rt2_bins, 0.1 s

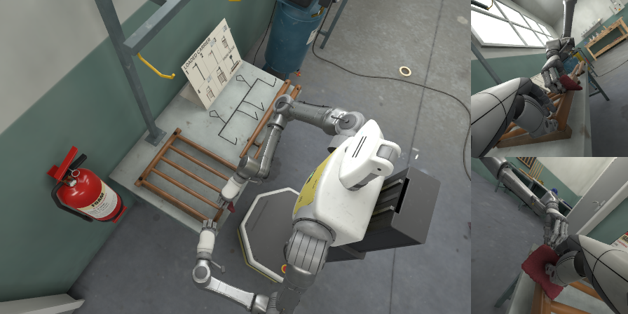R 378 127 71, 4 23 -97, 17 96 23, 0, tips 21 62 126, 26 74 136, 5 69 135, -11 66 131. L 379 262 65, 24 -52 -82, -34 74 -58, 14, tips 16 -35 134, 25 -66 135, 7 -66 135, -11 -66 131. Base. Camera 286 440 1373, 12 -38 -92, -86 -50 9

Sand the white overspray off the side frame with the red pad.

0 128 127 128 128 128 128 254 128 128 128 128 128 128 128 128 128 128 130 128 128 128 128 128 128 128 227 128 128 128 128 128 128 128 128 128 128 128 128 128 128 128
